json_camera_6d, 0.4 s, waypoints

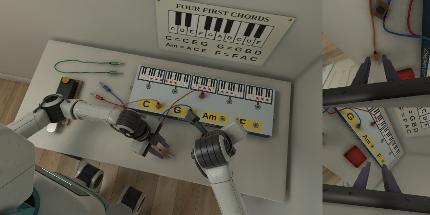R 200 74 750, 37 -6 93, 75 -57 -34, 35. L 5 167 961, 41 49 77, 48 -84 27, 36. Base. Camera 994, -3 -33 -94
{"right": {"position": [0.200, 0.074, 0.750], "rotation": [-0.547, -0.820, 0.167, 0.749, -0.569, -0.339], "gripper": 0.035}, "left": {"position": [0.005, 0.167, 0.961], "rotation": [-0.780, -0.258, 0.570, 0.476, -0.836, 0.274], "gripper": 0.036}, "base": [0.000, 0.000, 0.000]}

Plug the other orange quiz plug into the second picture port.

{"right": {"position": [0.200, 0.074, 0.750], "rotation": [-0.547, -0.820, 0.167, 0.749, -0.569, -0.339], "gripper": 0.035}, "left": {"position": [0.006, 0.171, 0.975], "rotation": [-0.782, -0.263, 0.565, 0.476, -0.837, 0.270], "gripper": 0.036}, "base": [0.000, 0.000, 0.000]}
